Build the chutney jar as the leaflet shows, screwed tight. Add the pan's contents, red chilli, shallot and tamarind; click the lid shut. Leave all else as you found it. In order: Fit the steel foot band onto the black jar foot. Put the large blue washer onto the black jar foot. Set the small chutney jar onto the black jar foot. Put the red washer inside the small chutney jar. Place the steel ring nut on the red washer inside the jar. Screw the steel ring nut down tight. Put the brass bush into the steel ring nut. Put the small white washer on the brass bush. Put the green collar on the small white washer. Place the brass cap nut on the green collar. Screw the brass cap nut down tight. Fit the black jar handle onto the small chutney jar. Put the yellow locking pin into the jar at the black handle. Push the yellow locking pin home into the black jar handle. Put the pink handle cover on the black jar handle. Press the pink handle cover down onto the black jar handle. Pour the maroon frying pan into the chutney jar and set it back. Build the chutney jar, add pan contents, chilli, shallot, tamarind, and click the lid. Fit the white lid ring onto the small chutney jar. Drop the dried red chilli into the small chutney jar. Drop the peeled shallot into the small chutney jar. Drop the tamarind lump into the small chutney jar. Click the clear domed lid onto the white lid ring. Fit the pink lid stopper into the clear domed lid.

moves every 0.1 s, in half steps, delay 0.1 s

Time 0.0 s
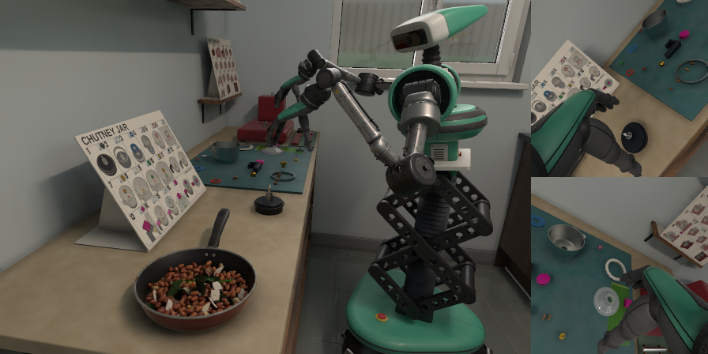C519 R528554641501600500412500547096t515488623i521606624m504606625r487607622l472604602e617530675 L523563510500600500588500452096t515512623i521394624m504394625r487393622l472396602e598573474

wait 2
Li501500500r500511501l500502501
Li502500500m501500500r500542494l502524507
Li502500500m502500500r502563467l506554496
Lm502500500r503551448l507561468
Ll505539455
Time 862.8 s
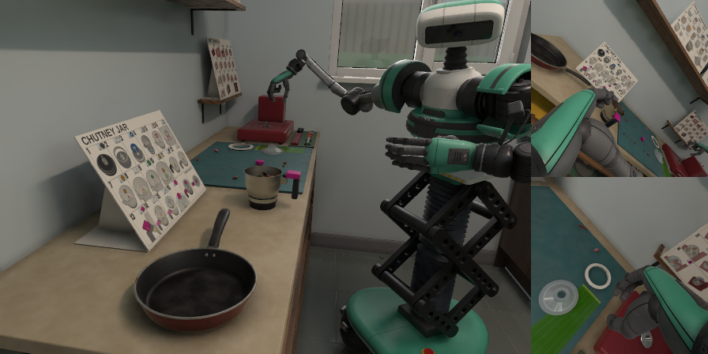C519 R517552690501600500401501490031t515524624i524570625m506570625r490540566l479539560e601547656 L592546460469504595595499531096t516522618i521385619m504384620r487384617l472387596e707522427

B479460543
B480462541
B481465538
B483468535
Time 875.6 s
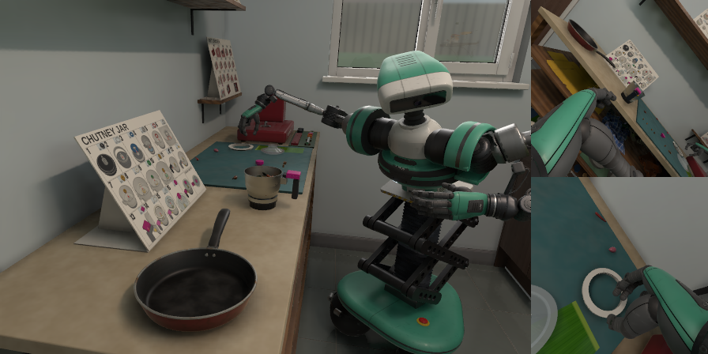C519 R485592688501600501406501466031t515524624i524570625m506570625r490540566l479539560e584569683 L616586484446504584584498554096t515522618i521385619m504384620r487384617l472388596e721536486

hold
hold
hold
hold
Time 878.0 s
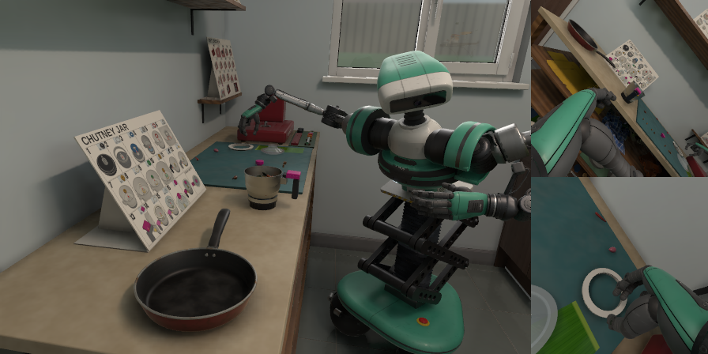C519 R485592688501600501406501466031t515524624i524570625m506570625r490540566l479539560e584569683 L616586484446504584584498554096t515522618i521385619m504384620r487384617l472388596e721536486

hold
hold
hold
hold
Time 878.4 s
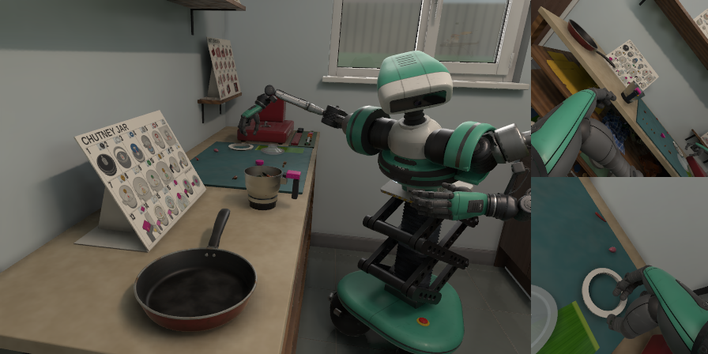C519 R485592688501600501406501466031t515524624i524570625m506570625r490540566l479539560e584569683 L616586484446504584584498554096t515522618i521385619m504384620r487384617l472388596e721536486

hold
hold
hold
hold
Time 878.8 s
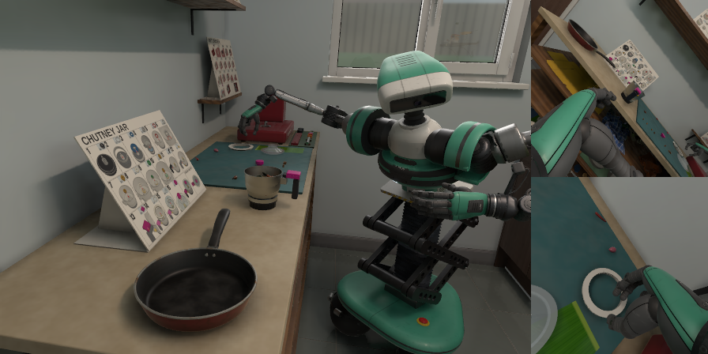C519 R485592688501600501406501466031t515524624i524570625m506570625r490540566l479539560e584569683 L616586484446504584584498554096t515522618i521385619m504384620r487384617l472388596e721536486

hold
hold
hold
hold
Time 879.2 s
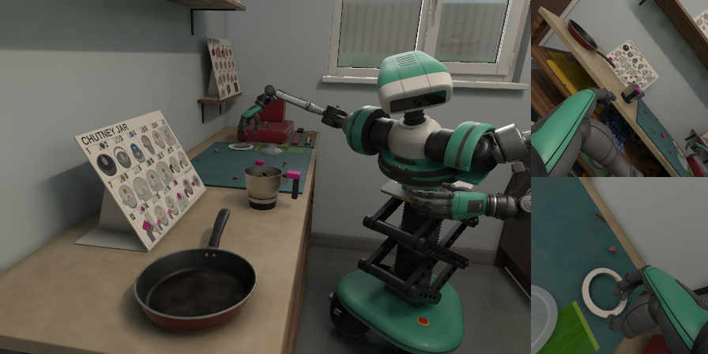C519 R485592688501600501406501466031t515524624i524570625m506570625r490540566l479539560e584569683 L616586484446504584584498554096t515522618i521385619m504384620r487384617l472388596e721536486

hold
hold
hold
hold
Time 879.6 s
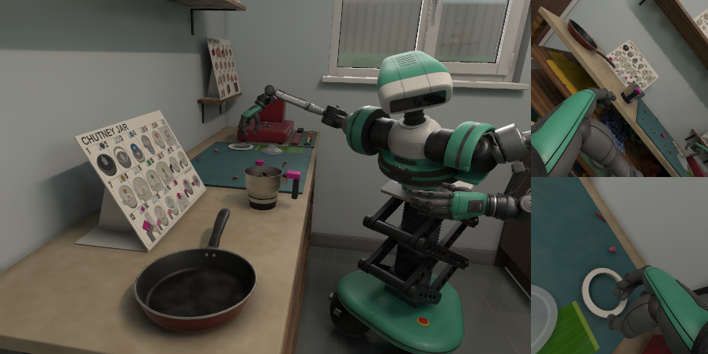C519 R485592688501600501406501466031t515524624i524570625m506570625r490540566l479539560e584569683 L616586484446504584584498554096t515522618i521385619m504384620r487384617l472388596e721536486

hold
hold
hold
hold
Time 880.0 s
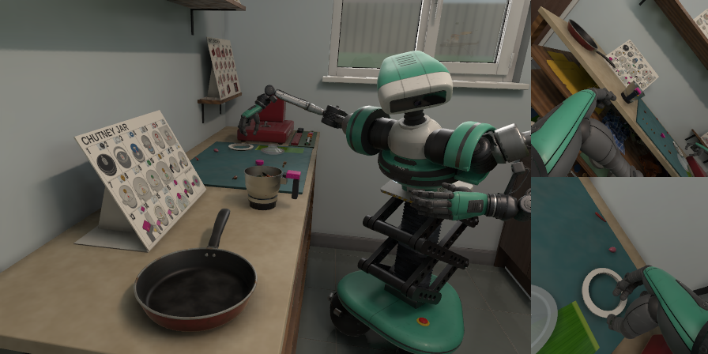C519 R485592688501600501406501466031t515524624i524570625m506570625r490540566l479539560e584569683 L616586484446504584584498554096t515522618i521385619m504384620r487384617l472388596e721536486

hold
hold
hold
hold
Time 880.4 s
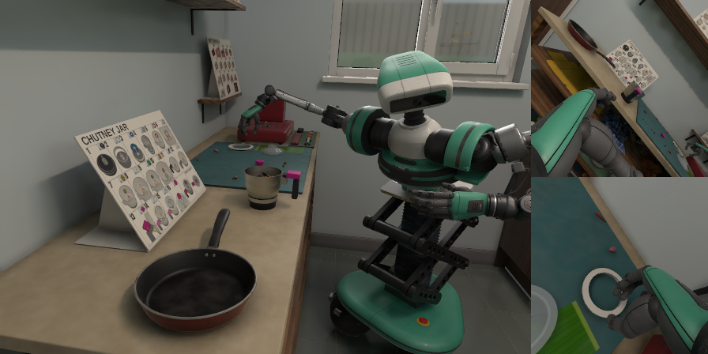C519 R485592688501600501406501466031t515524624i524570625m506570625r490540566l479539560e584569683 L616586484446504584584498554096t515522618i521385619m504384620r487384617l472388596e721536486

hold
hold
hold
hold
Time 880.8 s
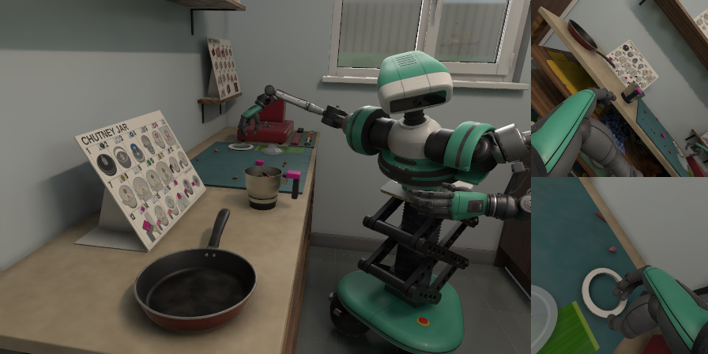C519 R485592688501600501406501466031t515524624i524570625m506570625r490540566l479539560e584569683 L616586484446504584584498554096t515522618i521385619m504384620r487384617l472388596e721536486

hold
hold
hold
hold
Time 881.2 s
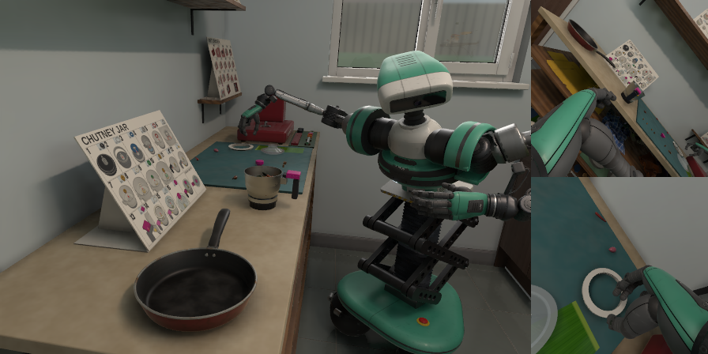C519 R485592688501600501406501466031t515524624i524570625m506570625r490540566l479539560e584569683 L616586484446504584584498554096t515522618i521385619m504384620r487384617l472388596e721536486

hold
hold
hold
hold
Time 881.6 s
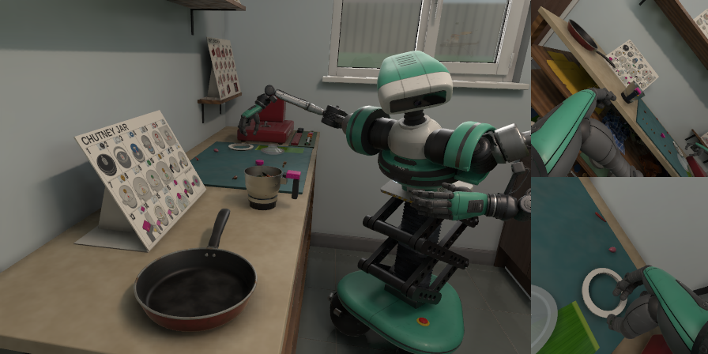C519 R485592688501600501406501466031t515524624i524570625m506570625r490540566l479539560e584569683 L616586484446504584584498554096t515522618i521385619m504384620r487384617l472388596e721536486

hold
hold
hold
hold
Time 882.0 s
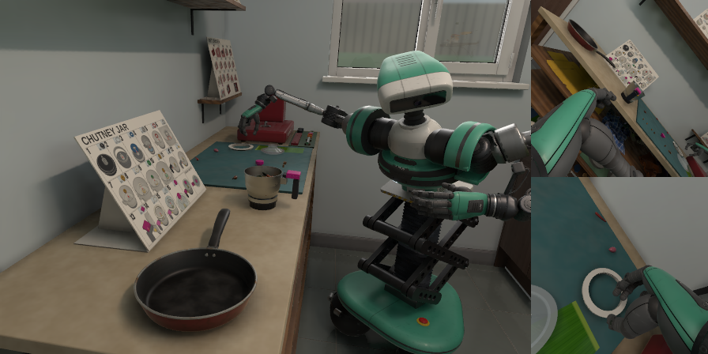C519 R485592688501600501406501466031t515524624i524570625m506570625r490540566l479539560e584569683 L616586484446504584584498554096t515522618i521385619m504384620r487384617l472388596e721536486

hold
hold
hold
hold
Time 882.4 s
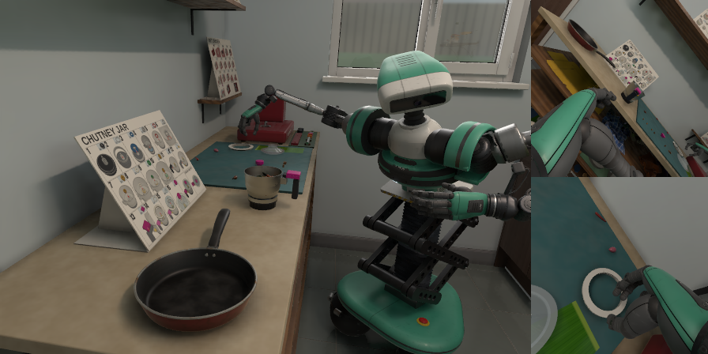C519 R485592688501600501406501466031t515524624i524570625m506570625r490540566l479539560e584569683 L616586484446504584584498554096t515522618i521385619m504384620r487384617l472388596e721536486

hold
hold
hold
hold
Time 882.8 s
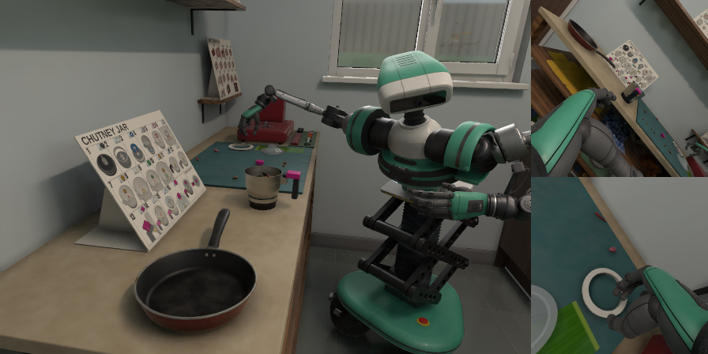C519 R485592688501600501406501466031t515524624i524570625m506570625r490540566l479539560e584569683 L616586484446504584584498554096t515522618i521385619m504384620r487384617l472388596e721536486

hold
hold
hold
hold
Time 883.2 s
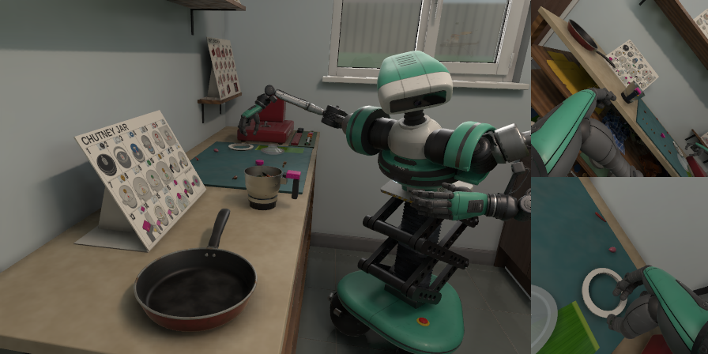C519 R485592688501600501406501466031t515524624i524570625m506570625r490540566l479539560e584569683 L616586484446504584584498554096t515522618i521385619m504384620r487384617l472388596e721536486

hold
hold
hold
hold
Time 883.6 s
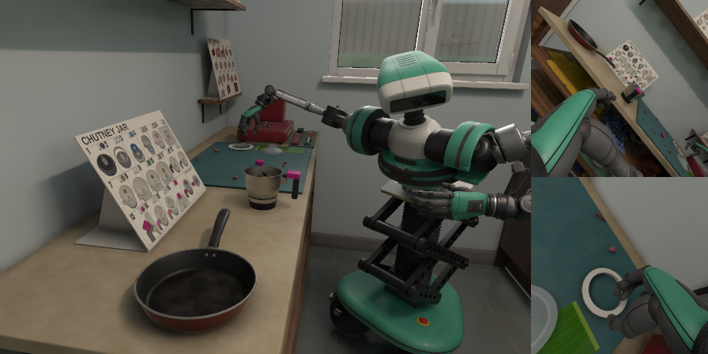C519 R485592688501600501406501466031t515524624i524570625m506570625r490540566l479539560e584569683 L616586484446504584584498554096t515522618i521385619m504384620r487384617l472388596e721536486

hold
hold
hold
hold
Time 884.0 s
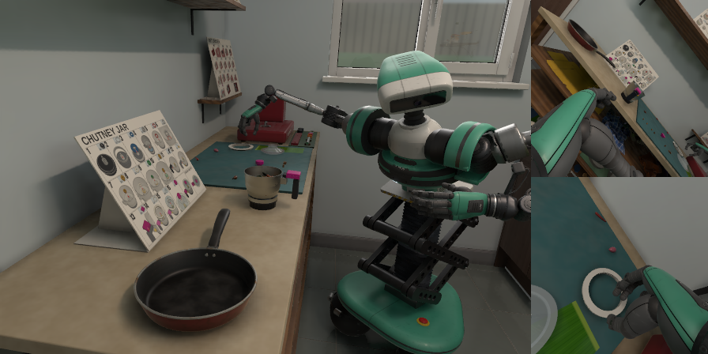C519 R485592688501600501406501466031t515524624i524570625m506570625r490540566l479539560e584569683 L616586484446504584584498554096t515522618i521385619m504384620r487384617l472388596e721536486

hold
hold
hold
hold
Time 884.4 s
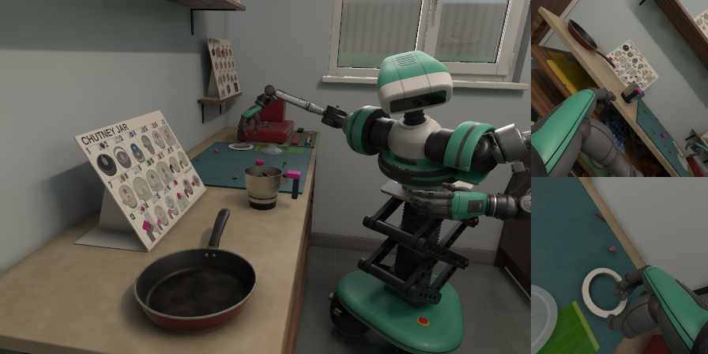C519 R485592688501600501406501466031t515524624i524570625m506570625r490540566l479539560e584569683 L616586484446504584584498554096t515522618i521385619m504384620r487384617l472388596e721536486

hold
hold
hold
hold
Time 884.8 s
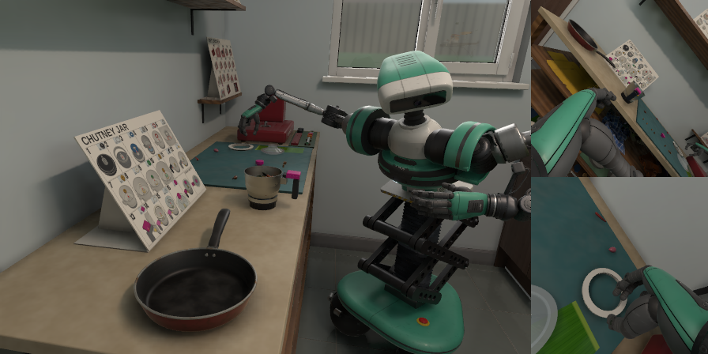C519 R485592688501600501406501466031t515524624i524570625m506570625r490540566l479539560e584569683 L616586484446504584584498554096t515522618i521385619m504384620r487384617l472388596e721536486

hold
R504510498500508500500e508512501
R506520496500518500500e518518505
R508530495500526500500e529524506
